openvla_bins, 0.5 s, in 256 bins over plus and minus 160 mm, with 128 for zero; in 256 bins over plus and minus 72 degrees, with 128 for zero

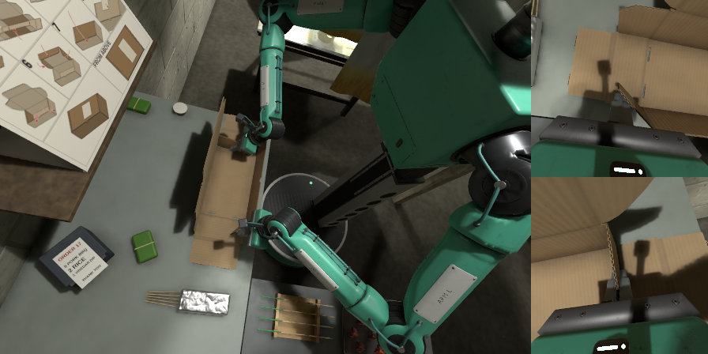R -126 -116 991, -70 23 68, 14 -88 45, 3. L -78 184 828, -62 28 73, 14 -88 45, 0. Base. Camera 876, 23 -41 -88

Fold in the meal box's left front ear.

128 128 128 128 128 128 0 119 79 140 128 128 128 0 128 128 128
